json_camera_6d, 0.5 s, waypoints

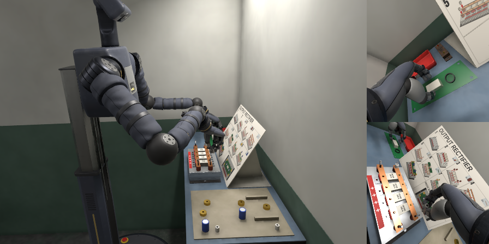R 135 125 1120, 5 94 33, 78 -24 57, 4, tips 16 38 124, 23 57 125, 5 57 125, -10 42 56, -22 42 51. L 197 68 1574, 4 95 32, -100 4 1, 36, tips 15 -21 125, 24 -73 125, 6 -73 125, -10 -40 66, -22 -39 60. Base. Camera 1475, -4 -95 -32
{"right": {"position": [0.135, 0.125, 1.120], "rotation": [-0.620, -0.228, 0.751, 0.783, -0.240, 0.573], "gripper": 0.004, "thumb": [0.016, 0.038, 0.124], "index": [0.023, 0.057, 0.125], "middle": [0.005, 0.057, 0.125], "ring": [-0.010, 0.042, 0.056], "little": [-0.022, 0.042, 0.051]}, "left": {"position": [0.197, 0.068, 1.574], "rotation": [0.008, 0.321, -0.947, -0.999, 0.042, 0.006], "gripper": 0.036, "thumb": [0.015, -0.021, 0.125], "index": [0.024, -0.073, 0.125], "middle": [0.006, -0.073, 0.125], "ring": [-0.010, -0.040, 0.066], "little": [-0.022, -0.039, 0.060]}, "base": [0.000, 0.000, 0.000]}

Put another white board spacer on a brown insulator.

{"right": {"position": [0.090, 0.077, 1.235], "rotation": [-0.947, -0.071, 0.312, 0.316, -0.348, 0.882], "gripper": 0.000, "thumb": [0.015, 0.047, 0.121], "index": [0.023, 0.053, 0.124], "middle": [0.006, 0.053, 0.123], "ring": [-0.011, 0.042, 0.056], "little": [-0.022, 0.042, 0.051]}, "left": {"position": [0.197, 0.068, 1.574], "rotation": [0.008, 0.320, -0.947, -0.999, 0.042, 0.006], "gripper": 0.036, "thumb": [0.015, -0.021, 0.125], "index": [0.024, -0.073, 0.125], "middle": [0.006, -0.072, 0.125], "ring": [-0.010, -0.040, 0.065], "little": [-0.021, -0.039, 0.059]}, "base": [0.000, 0.000, 0.000]}
